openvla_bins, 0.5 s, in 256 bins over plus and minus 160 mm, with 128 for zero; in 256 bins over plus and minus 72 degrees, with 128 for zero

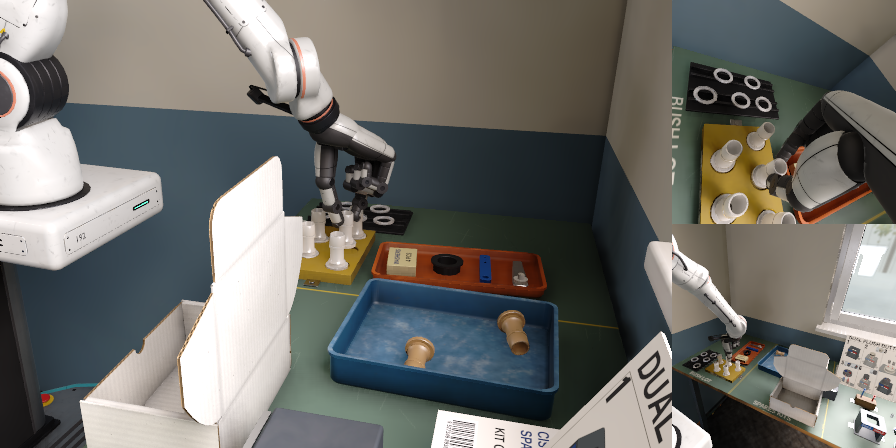R 22 -19 1127, -1 93 37, 76 -24 61, 7, tips 22 45 176, 22 84 178, 9 63 89, -14 61 79, -31 59 73. Base. Camera 478, 0 -93 -36

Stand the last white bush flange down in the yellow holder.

129 139 132 127 129 126 0 128 128 128 128 128 128 128 128 128 128 128 128 128 128 128 128 128 128
